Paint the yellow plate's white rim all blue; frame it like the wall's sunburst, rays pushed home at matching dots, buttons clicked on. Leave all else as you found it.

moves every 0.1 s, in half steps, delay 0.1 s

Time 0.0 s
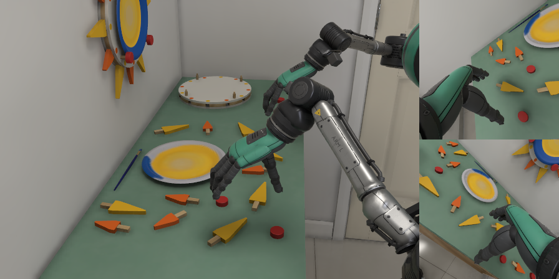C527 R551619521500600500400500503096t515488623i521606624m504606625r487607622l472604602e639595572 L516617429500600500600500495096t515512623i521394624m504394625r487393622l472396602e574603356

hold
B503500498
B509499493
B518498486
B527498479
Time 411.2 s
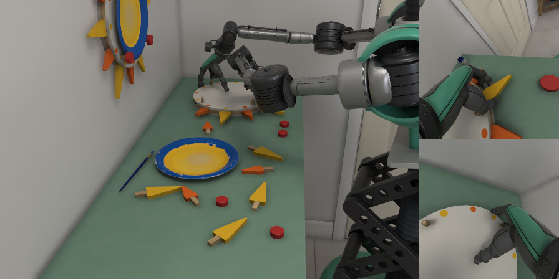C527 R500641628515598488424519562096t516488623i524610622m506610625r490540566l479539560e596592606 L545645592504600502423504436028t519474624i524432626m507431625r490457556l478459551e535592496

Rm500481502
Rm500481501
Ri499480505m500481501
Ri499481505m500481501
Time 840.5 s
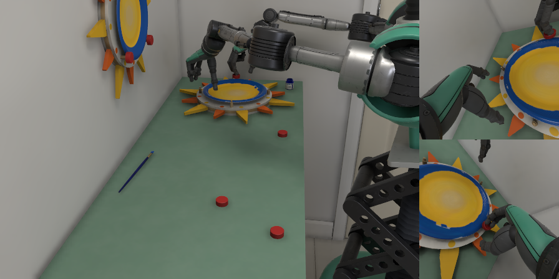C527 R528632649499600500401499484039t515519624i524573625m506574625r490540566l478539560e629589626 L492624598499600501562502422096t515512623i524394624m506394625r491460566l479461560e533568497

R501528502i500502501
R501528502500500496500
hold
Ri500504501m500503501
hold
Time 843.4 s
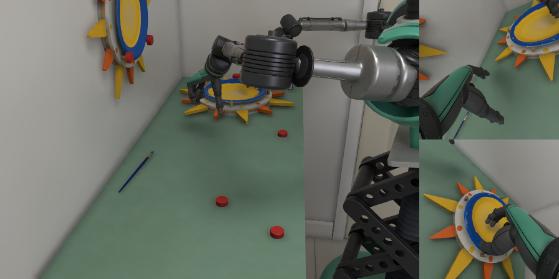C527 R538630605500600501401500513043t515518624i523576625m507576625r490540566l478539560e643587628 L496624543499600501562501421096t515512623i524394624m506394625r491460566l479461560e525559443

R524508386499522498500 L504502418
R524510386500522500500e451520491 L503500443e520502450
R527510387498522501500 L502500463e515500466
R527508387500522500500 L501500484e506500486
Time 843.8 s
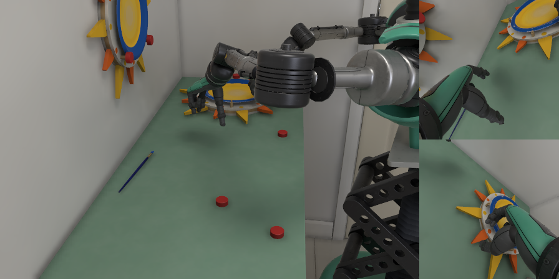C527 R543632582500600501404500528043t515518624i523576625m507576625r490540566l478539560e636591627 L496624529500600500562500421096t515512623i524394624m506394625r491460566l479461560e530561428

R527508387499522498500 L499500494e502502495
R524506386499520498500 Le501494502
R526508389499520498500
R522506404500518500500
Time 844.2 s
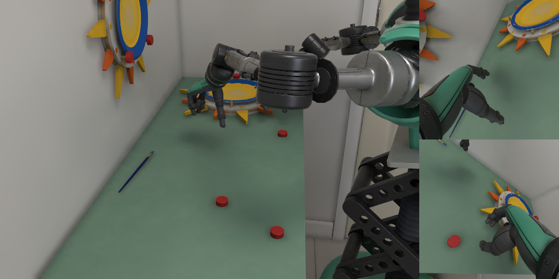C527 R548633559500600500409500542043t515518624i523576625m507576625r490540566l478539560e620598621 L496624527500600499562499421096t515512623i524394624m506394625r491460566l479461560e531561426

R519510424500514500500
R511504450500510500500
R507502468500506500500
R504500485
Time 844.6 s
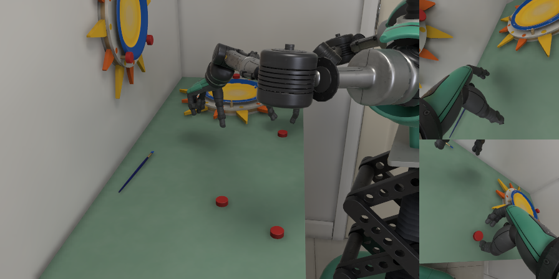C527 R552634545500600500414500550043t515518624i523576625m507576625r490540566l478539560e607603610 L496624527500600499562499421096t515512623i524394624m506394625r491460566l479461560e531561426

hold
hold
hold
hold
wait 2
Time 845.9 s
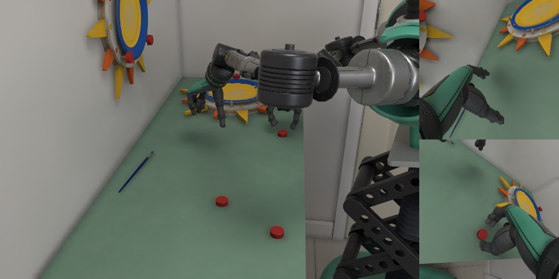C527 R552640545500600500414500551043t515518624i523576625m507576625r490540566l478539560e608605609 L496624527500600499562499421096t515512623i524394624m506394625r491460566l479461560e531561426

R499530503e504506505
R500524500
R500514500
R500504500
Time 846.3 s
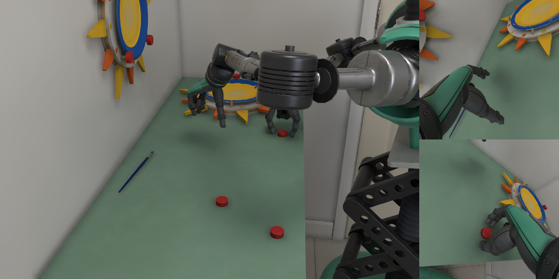C527 R552646546500600500414500551043t515518624i523576625m507576625r490540566l478539560e609607610 L496624527500600499562499421096t515512623i524394624m506394625r491460566l479461560e531562426

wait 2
Rt499499500
hold
Rt499505500i500495500m500494500
Rt500510500i500489500m500488500
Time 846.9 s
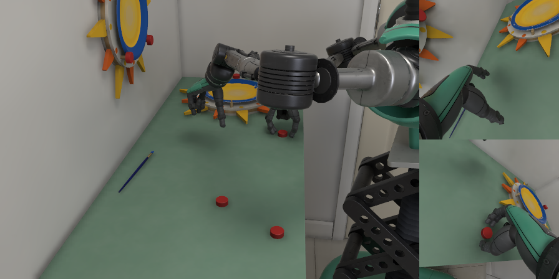C527 R552646546500600500414500551043t515518624i523576625m507576625r490540566l478539560e609607610 L496624527500600499562499421096t515512623i524394624m506394625r491460566l479461560e531561426

Rt500511500i500488500m500488500
R500502500t500511500i500489500
Rt500501500i500495500
Rt500503499i500500499m500497499
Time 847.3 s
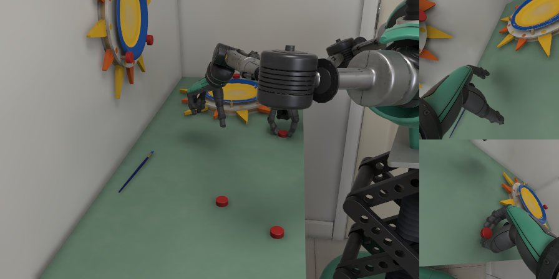C527 R552646546500600500414500551024t515526625i524564625m507566626r490540566l478539560e609607610 L496624527500600499562499421096t515512623i524394624m506394625r491460566l479461560e531561426

Rt501510497i499497498m499494497r500500498l501500498
Rt502518495i499494498m499491496r500500497 L500500500
Rt502520494i499493498l501500497
Rm500491497r500500497l501500497
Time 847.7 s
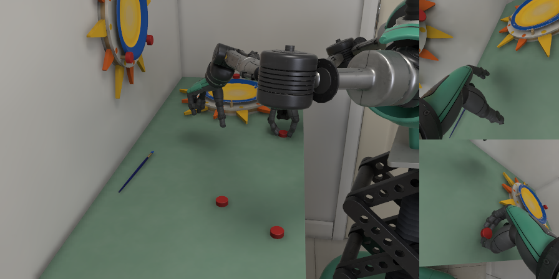C527 R552646546500600500414500551022t515526624i523563625m506564625r490540565l479539558e609607610 L496624527500600499562499421096t515512623i524394624m506394625r491460566l479461560e531561426

Rt501518495i499493498r500500497
Rm500490496r500500497l501500498
R500492500r500500497l500500498
R500478500
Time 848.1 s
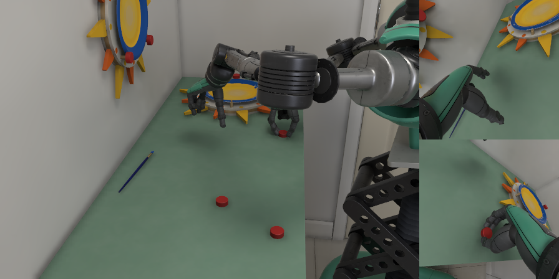C527 R552646546500600500414500551021t515527624i524563625m506565625r490540561l480539555e609607610 L496624527500600499562499421096t515512623i524394624m506394625r491460566l479461560e531561426

R500456500500500500500r500500497l500500498
R498436501
R491430509
R477434527r500501499l500501499e492466511
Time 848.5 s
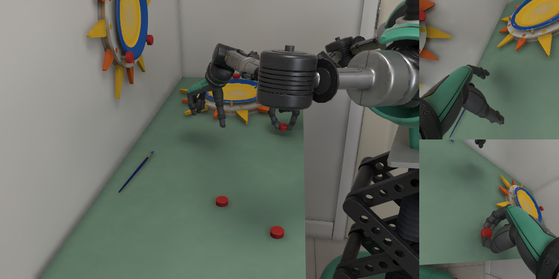C527 R552638546500600500414500551021t515527624i524563625m506565625r491540558l479539553e608605610 L496624527500600499562499421096t515512623i524394624m506394625r491460566l479461560e531561426

R462452545e505466520
R449472560e516472523
R445492565r499501499l500501499e520482523
R444498568e521486521
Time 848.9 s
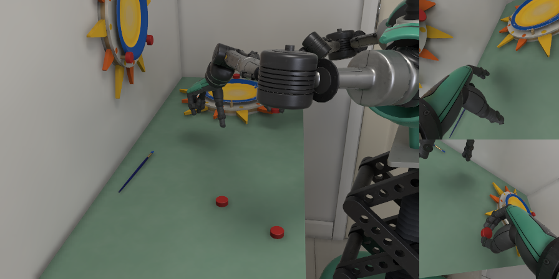C527 R545628553500600500414500551021t515527624i524563625m506565625r491540558l479540552e608599613 L496624527500600499562499421096t515512623i524394624m506394625r491460566l479461560e531561426

R442500568e517488516
R442498568r500501499l500501499e515488513
R444500568e509488509
R444498568
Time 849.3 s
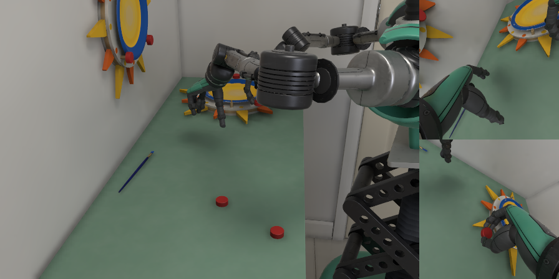C527 R533628567501600500414501551021t515527624i524563625m506565625r490541557l478541551e611597617 L496624527500600499562499421096t515512623i524394624m506394625r491460566l479461560e531561426

R444502568t500518495r500502499
R444500568
R444498568
R444498568
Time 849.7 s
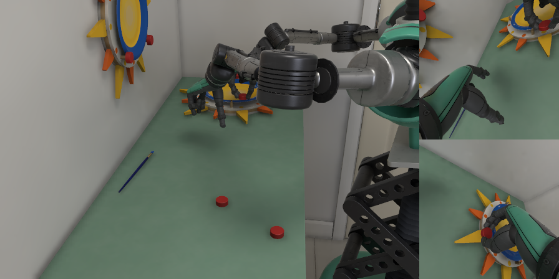C527 R522629580501600500414501551021t515527624i524563625m506565625r490543556l478542551e612595617 L496624527500600499562499421096t515512623i524394624m506394625r491460566l479461560e531561426

R443500566
R445500565e480486492
R443498566
R443498566
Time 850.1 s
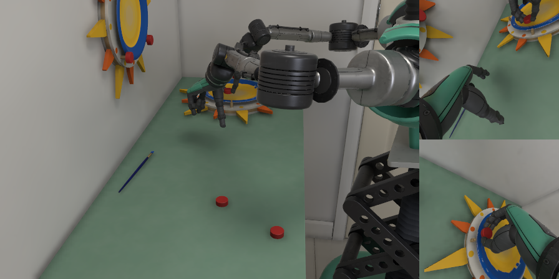C527 R510629594501600500414501551021t515527624i524563625m506565625r490543555l478542550e609593616 L496624527500600499562499421096t515512623i524394624m506394625r491460566l479461560e531561426

R445502565500500500500
R443500566
R443498566
R443500566
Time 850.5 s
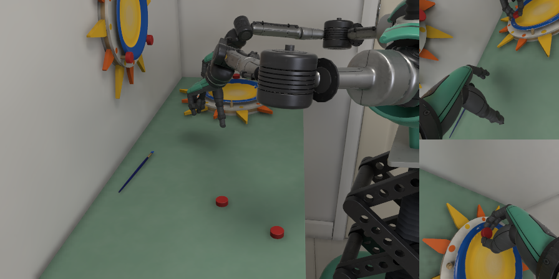C527 R499628608501600499414501551021t515527624i524563625m506565625r490543555l478542550e603591613 L496624527500600499562499421096t515512623i524394624m506394625r491460566l479461560e531561426

R452506557
R465516542
R478518524
hold
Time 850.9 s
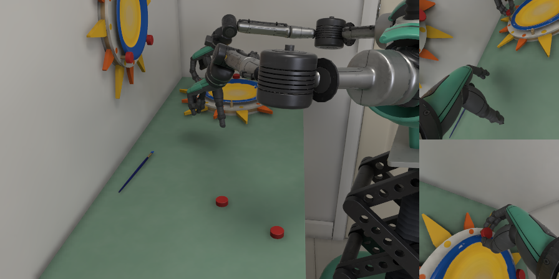C527 R489630619501600499414501551021t515527624i524563625m506565625r490543555l478542550e595588606 L496624527500600499562499421096t515512623i524394624m506394625r491460566l479461560e531561426

R498502501
hold
hold
R500500500
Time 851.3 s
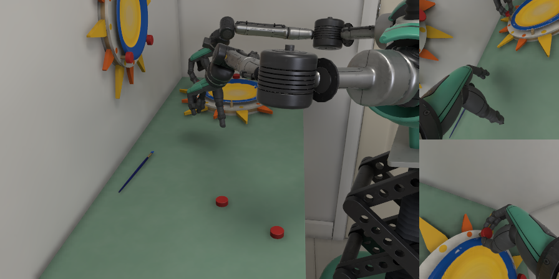C527 R488631620500600500414500551021t515527624i524563625m506565625r490543555l478542550e594589605 L496624527500600499562499421096t515512623i524394624m506394625r491460566l479461560e531561426

hold
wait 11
R496504500
R494508501
R494506501
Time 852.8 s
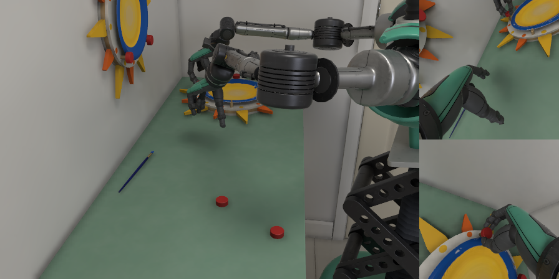C527 R487632620500600500414500551021t515527624i524563625m506565625r490543555l478542550e594589605 L496624527500600499562499421096t515512623i524394624m506394625r491460566l479461560e531561426

hold
hold
hold
hold
hold
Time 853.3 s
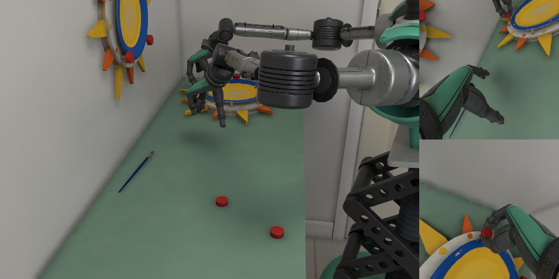C527 R486633621500600500414500551021t515527624i524563625m506565625r490543555l478542550e593589604 L496624527500600499562499421096t515512623i524394624m506394625r491460566l479461560e531561426

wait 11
R503502501
R503504501
R501508502
R500508500
R500510500
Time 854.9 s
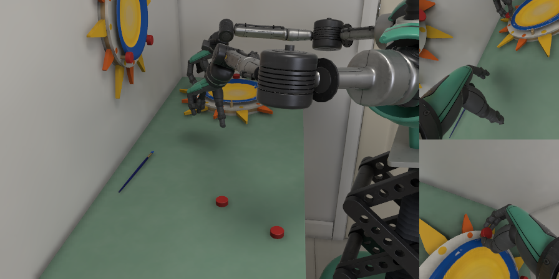C527 R487633621500600500414500551021t515527624i524563625m506565625r490543555l478542550e593589604 L496624527500600499562499421096t515512623i524394624m506394625r491460566l479461560e531561426

R500506500
hold
R500500500
hold
hold
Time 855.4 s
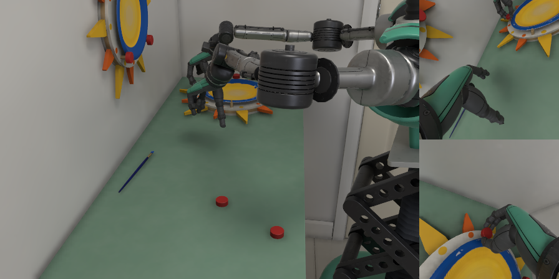C527 R487635621500600500414500551021t515527624i524563625m506565625r490543555l478542550e593590604 L496624527500600499562499421096t515512623i524394624m506394625r491460566l479461560e531561426

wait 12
R500504500
R500506500
hold
hold
hold
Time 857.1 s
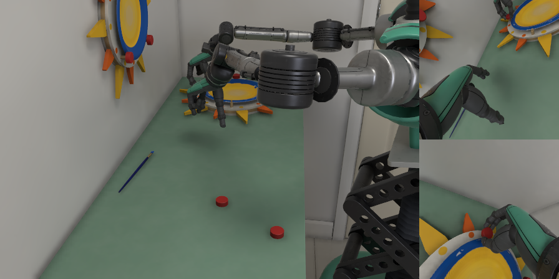C527 R487635621500600500414500551020t515528624i524562625m506564625r490543555l478542550e593590603 L496624527500600499562499421096t515512623i524394624m506394625r491460566l479461560e531561426

hold
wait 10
Rt502517495i498493498m500491497
R500500500t501508498i499497499m500496499
R501498497t500499500i501500500m499500500
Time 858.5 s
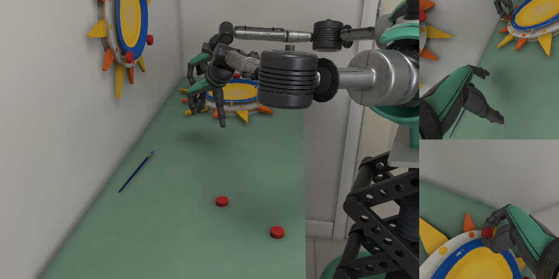C527 R487635621500600500414500551021t515528624i524562625m506564625r490543555l478542550e593590603 L496624527500600499562499421096t515512623i524394624m506394625r491460566l479461560e531561426

Ri501501500m500501500
R500496500t500498500i500502500m500502500
R501496502t500498500i500502500m500502500
R502494504t500497500i500503500m500503500
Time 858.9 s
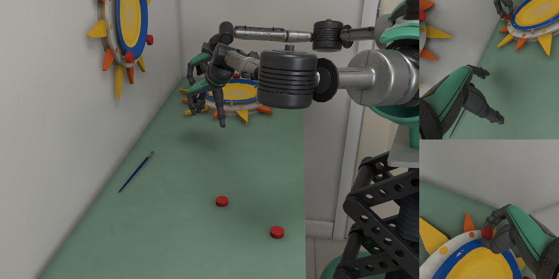C527 R487635621500600500414500551024t515526624i524564625m506566626r490543555l478542550e593590604 L496624527500600499562499421096t515512623i524394624m506394625r491460566l479461560e531561426

R504492503t500493500i500509500m500507499r500499502l500499501
R503486501t500495500r500498506l501498505
R500478500m500505500r500498505l500498504
R501472497i500503500r500498507l501499506e501482506
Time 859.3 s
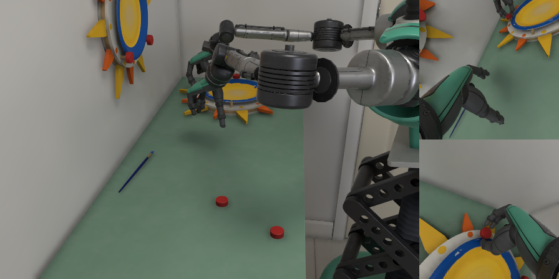C527 R487634621500600500414500551037t515520624i524571625m506572625r490542557l478541552e593589604 L496624527500600499562499421096t515512623i524394624m506394625r491460566l479461560e531561426

R510476493
R521486488r500499505l501500504
R528498484r500500502l500500502
R529504481
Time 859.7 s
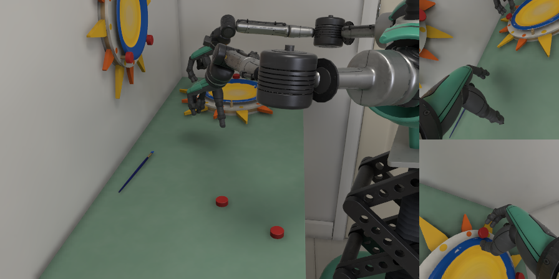C527 R489629620500600500414500551040t515519624i524574625m506574625r490540565l479539558e595588607 L496624527500600499562499421096t515512623i524394624m506394625r491460566l479461560e531561426

R519512489r500500501l500500501
R508516494
R501520497
R500520500
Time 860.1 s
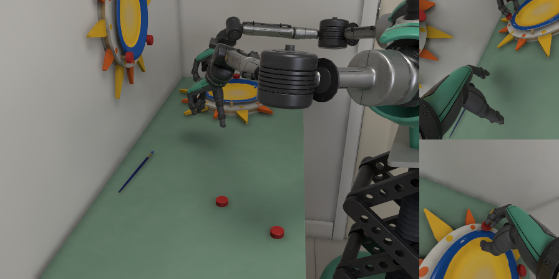C527 R493631617500600500414500551040t515519624i524574625m506574625r490540566l479539559e599590610 L496624527500600499562499421096t515512623i524394624m506394625r491460566l479461560e531561426

R500524500
R502528499i500501501m501501501
R502530499
Rm501502501
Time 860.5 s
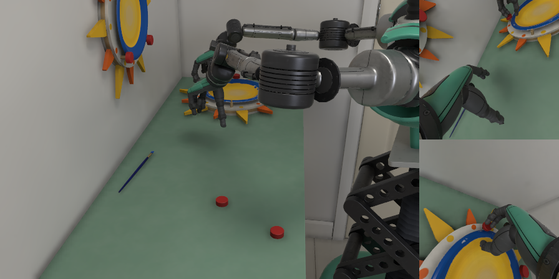C527 R493632617498600500414498551039t515519624i524573625m506573624r490540566l479539560e599591610 L497624527500600499562499421096t515512623i524394624m506394625r491460566l479461560e531561426

Ri500502501
hold
Rm501503502
Ri500503501
hold
Rm501504502
Ri500504501
hold
R501528502i501504502
Rm501505503
Ri501505502
hold
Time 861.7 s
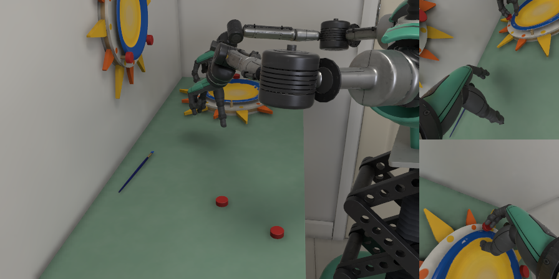C527 R493632617497600501414497551039t515519624i523573626m506573625r490540566l479539560e600591610 L497624527500600499562500421096t515512623i524394624m506394625r491460566l479461560e531561426

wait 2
Ri501506500
R501520502t500498500i501508500m500508501 L497506488500502500500t500490501i500510501m500505500
R500500500i501509500 L499510462500506500500t500484501i500515501m500511500
R498482501m500508501 L504514431500510500500t500485501i500515501m500512500
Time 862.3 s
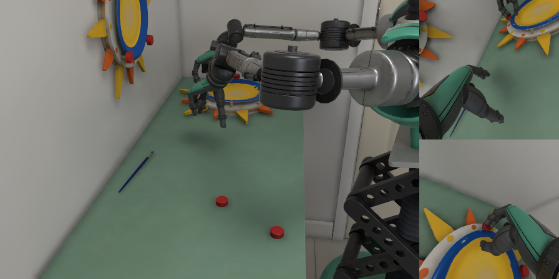C527 R493632617498600501414498551041t515519624i524574626m507574625r490540566l479539560e600591610 L497624525500600500561500421094t515507624i524400625m506396625r491460566l479461560e531562425

R496466500 L509516404500512500500t500487500i500512500m500512500
R499464498i500497500m500499500 L513518387500514500500t500487500i500512500m500512500
Ri499495499m500495499 L515520381500516500500t500487500i500512500m500512500
L515520381499518498500t500493500i500505500m500512500
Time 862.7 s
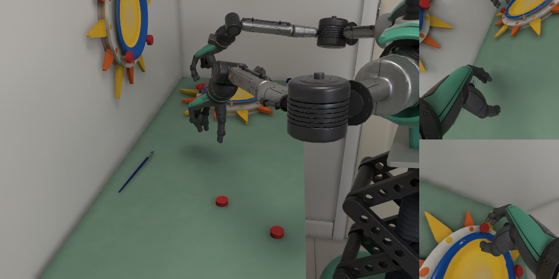C527 R492627617500600500414500551048t514517624i524580626m507580626r490540566l479539560e598589610 L498627506500600500554500416060t515489624i524417625m506412625r491460566l479461560e541568409

R500500500 L513520382499518498500t500497500i500505500m500506500
Ri500499500 L513520382499518498500t500498500i500503500m500505500
Rm500499500 L513522382499516498500t500497500r500500499e593542452
L513520387500516500500t501480496i499510498m500510497r499500497l500500498
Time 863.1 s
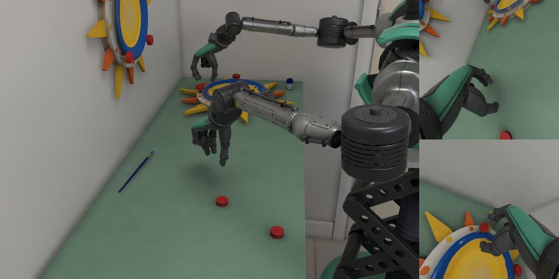C527 R492627617500600500414500551044t514517624i524576625m507576625r490540566l479539560e598588610 L501631482500600500543500410046t515484624i524423625m506421626r491460566l479461560e559576395

L512518396500516500500t500498500i500502500m500502500r499500500l501500500
L508514416497512499500t500503500i500499500
L505510442497508499500l500500501
L504506467
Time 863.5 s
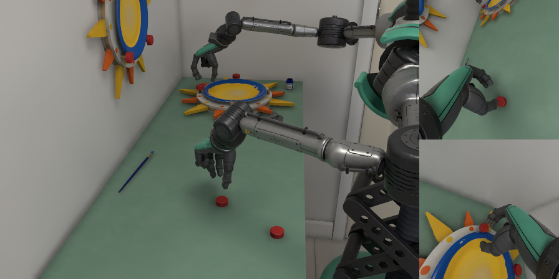C527 R493627617500600500414500551044t514517624i524576625m507576625r490540566l479539560e598589610 L503635463500600500535500406039t515479624i523426625m506425625r490460566l479461560e575582389

L502504486499502498500
hold
hold
hold
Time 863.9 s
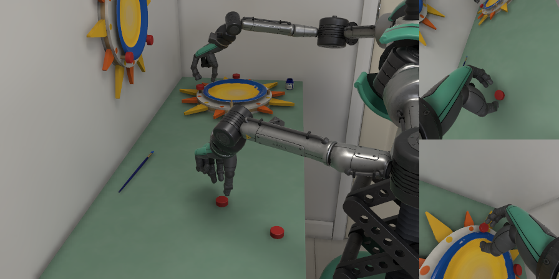C527 R492627617500600500414500551044t514517624i524576625m507576625r490540566l479539560e598589610 L504635460500600500533500406043t515482624i523425625m506424625r490460566l478461560e577583388

L501520502
L503542501
L503546501498502501500
L500536500e496504502
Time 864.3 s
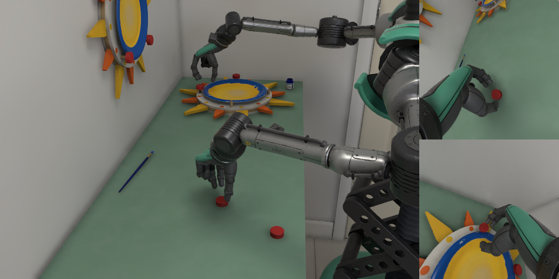C527 R492627617500600500414500551044t514517624i524576625m507576625r490540566l479539560e598589610 L504641461501600500533500406043t515482624i523425625m506424625r490460566l478461560e577583388

L500528500
L500524500
L502514499
hold
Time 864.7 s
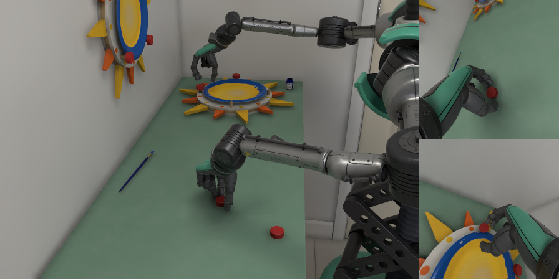C527 R492627617500600500414500551044t514517624i524576625m507576625r490540566l479539560e598588610 L504646461500600499533499406043t515482624i523425625m506424625r490460566l478461560e576583388

hold
L500502500t500494500i500505500m500506500
Lt500489500i500510500m500511500
Lt500488500i500511500m500512500
L502502499500500500500t500490500i500511500m500511500
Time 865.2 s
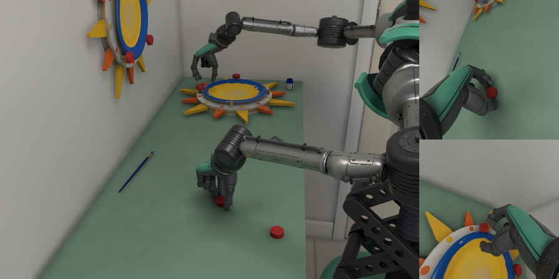C527 R493627617500600500414500551044t514517624i524576625m507576625r490540566l479539560e598589610 L504646461500600500533500405034t515477624i524428625m506428625r490460566l478461560e576583388

Lt500498499i500502499m500501499r500500499
Lt501491497i499502499m500504498r500500497l501500497
Lt501483495i499504498m500506496
Lm500507497r500500497
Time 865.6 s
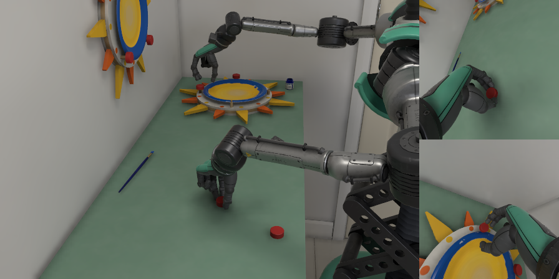C527 R492627617500600500414500551044t514517624i524576625m507576625r490540566l479539560e598589610 L504646461499600500533500405024t515473624i524434625m506434625r490460565l478461559e576583388

Lt501484496i499508498m499509497r500500497l501499497
Lm499510497
Lr500500497
Lr500499497l500500498
